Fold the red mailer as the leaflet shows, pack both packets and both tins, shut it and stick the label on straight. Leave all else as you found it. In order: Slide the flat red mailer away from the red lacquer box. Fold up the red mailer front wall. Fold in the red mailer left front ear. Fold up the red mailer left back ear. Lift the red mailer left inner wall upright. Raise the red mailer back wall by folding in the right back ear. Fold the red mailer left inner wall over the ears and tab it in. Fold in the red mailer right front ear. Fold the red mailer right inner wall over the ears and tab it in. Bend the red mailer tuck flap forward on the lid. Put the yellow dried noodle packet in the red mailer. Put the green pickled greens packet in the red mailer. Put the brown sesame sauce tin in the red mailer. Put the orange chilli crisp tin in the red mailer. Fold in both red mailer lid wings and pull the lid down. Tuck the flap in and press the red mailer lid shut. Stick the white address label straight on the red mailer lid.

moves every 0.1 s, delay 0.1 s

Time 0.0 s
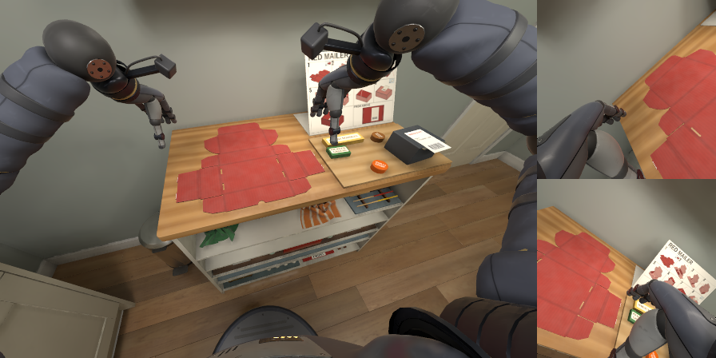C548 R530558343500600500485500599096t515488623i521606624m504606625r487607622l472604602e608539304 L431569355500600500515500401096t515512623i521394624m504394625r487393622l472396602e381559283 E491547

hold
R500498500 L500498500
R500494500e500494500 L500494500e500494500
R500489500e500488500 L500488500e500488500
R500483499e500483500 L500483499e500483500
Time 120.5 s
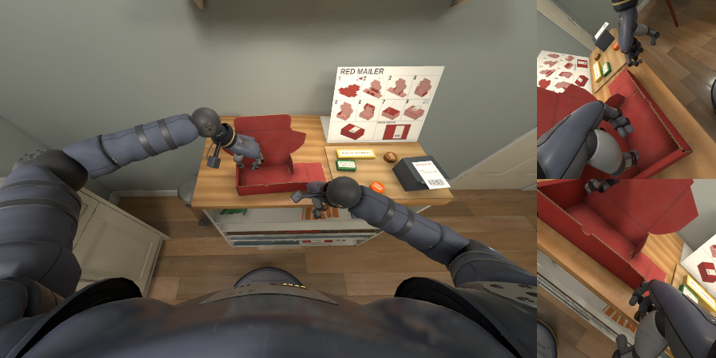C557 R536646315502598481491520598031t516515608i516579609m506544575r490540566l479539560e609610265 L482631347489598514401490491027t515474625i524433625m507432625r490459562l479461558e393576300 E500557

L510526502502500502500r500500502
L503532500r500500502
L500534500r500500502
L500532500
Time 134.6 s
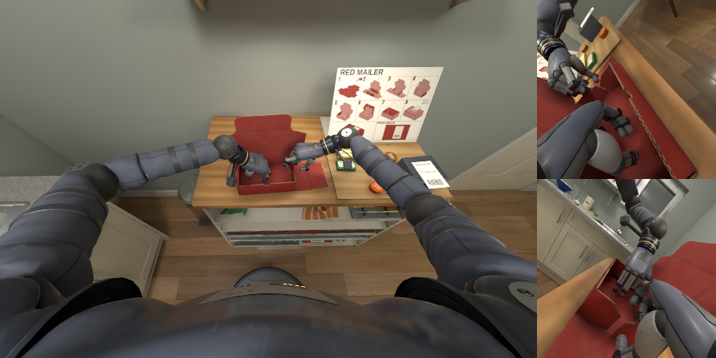C557 R523644355460591496409459491032t516515608i516580609m506543574r490540566l479539560e595604292 L487653349489598517401490491025t515474625i523434624m507433625r490459565l478461560e402588303 E500557

R521482501500500495500e518485499
R532488501500500492500e521482498
R538495501500500492500 Li503474503
R535504502500500493500
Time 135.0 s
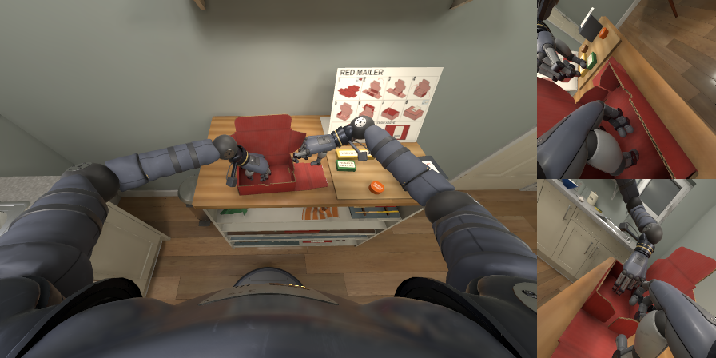C557 R534637354468595497406468491032t516515608i516580609m506543574r490540566l479539560e602598291 L487653349489598517401490491025t515474625i523434624m507433625r490459565l478461560e402588303 E500557

R530513503500500495500
R524522504
R520528504 Li504473502
R517530504
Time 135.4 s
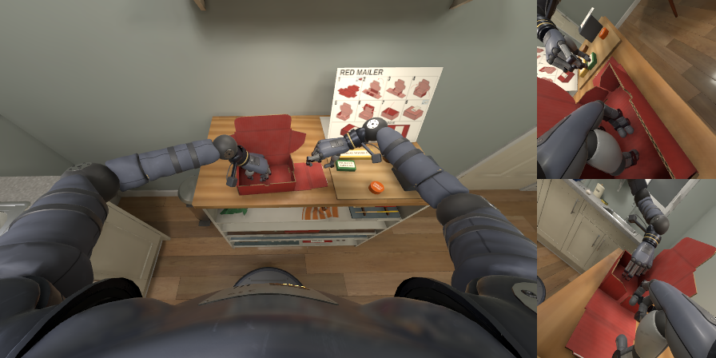C557 R546643354474596498404474491032t516515608i516580609m506543574r490540566l479539560e606596288 L488653349489598517401490491025t515474625i523435625m507433625r490459565l478461560e402588303 E500557

R515527504 Li504472502
R509515504
R502505503
R500502502 Li504471502
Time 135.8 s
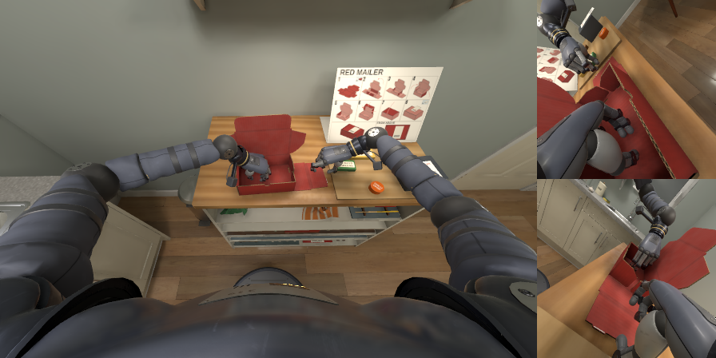C557 R551651355473596497404473491032t516515608i516580609m506543574r490540566l479539560e605599288 L487653349489598517401490491024t515474625i523435625m507433625r490459565l478461560e402588303 E500557

hold
hold
R500509503
R500515503 Li504470501
R500515502
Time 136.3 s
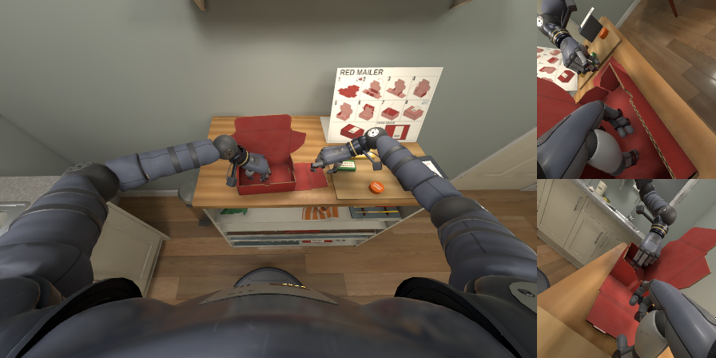C557 R551653355474596498404474491032t516515608i516580609m506543574r490540566l479539560e604599288 L487653349489598517401490491025t515474625i523435625m507433625r490459565l478461560e402588303 E500557

R501511502
R501512502 Li504471502
Rt500500501
R499511501t499499501 Li504473502
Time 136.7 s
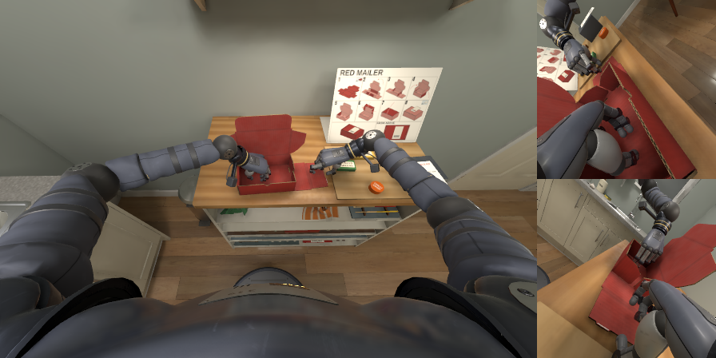C557 R551655356475597498404475491031t516515607i516580609m506543574r490540566l479539560e604600289 L487653350489598517401490491026t515474625i523433624m507433625r490459565l478461560e403588303 E500557

R496511501
R494511501t499499502 Li504473502
R493510501
R494508500t498502501 Li504473502
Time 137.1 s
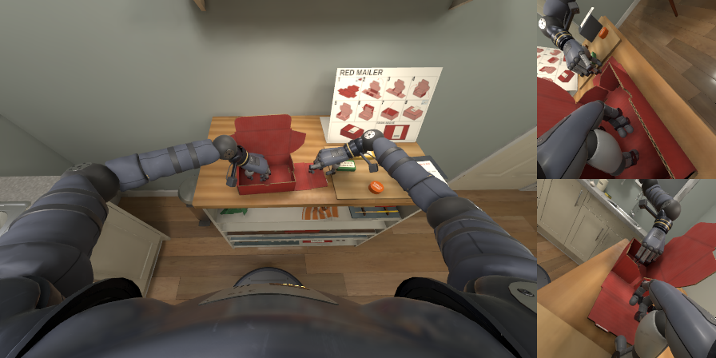C557 R550655356476597499403476491034t516513608i516580609m506543574r490540566l479539560e603600289 L487653350489598517401490491025t515474625i523434624m507433625r490459565l478461560e402588303 E500557

R496505501
R498501501t499503499e501499501 Li504474502
R498498502t499504499
R496494502t500504498 Li504474503
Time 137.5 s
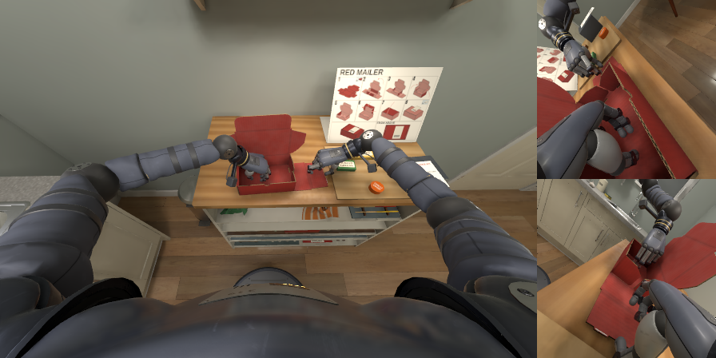C557 R549655355476597498403475491034t515512610i516580609m506543574r490540566l479539560e604600288 L487653349489598517401490491025t515474625i524434624m507433625r490459565l478461560e402588303 E500557

R495491502t500504498
R493490501
R491489501t500505498
R489489501t500504498
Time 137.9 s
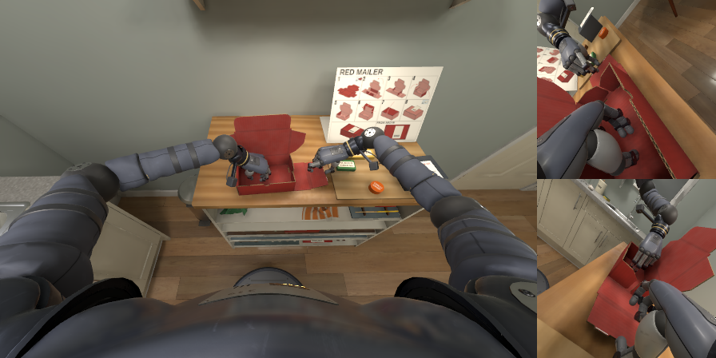C557 R548651354474597498404474491033t515513609i516580609m506543574r490540566l479539560e604599288 L487653349489598517401490491024t515474625i524436624m507433625r490459565l478461560e402588303 E500557

R492490502t501499500
R492492502 Li503473502
R491493502
R490494502
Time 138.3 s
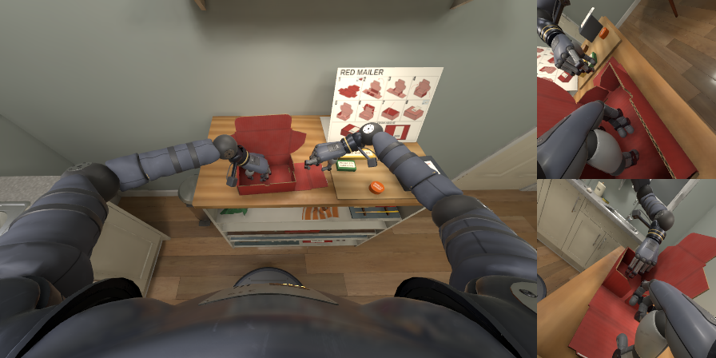C557 R544646354474597498404474491031t516516608i516580609m506543574r490540566l479539560e605598288 L488653349489598517401490491025t515474625i524435625m507433625r490459565l478461560e402588303 E500557

R488495502
R486497502499500502500
R484499503499500504500
R483501504499500505500
